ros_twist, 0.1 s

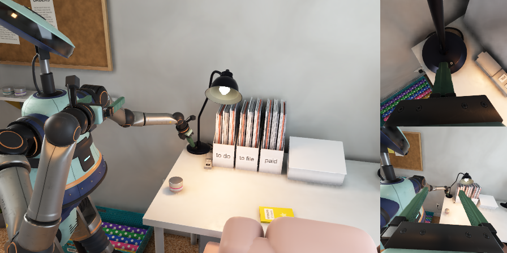R 299 -121 605, -12 99 -7, 99 12 0, 80. L 320 765 45, 24 45 -86, 88 -48 -1, 0. Camera 726 -875 892, -23 89 -40, 97 25 0

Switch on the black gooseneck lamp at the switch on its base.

right_twist: {linear: {x: 0.000, y: 0.000, z: 0.000}, angular: {x: 0.00, y: 0.00, z: 0.00}}
right_gripper: {position: 0.080}
left_twist: {linear: {x: 0.000, y: 0.000, z: 0.000}, angular: {x: 0.00, y: 0.00, z: 0.00}}
left_gripper: {position: 0.000}
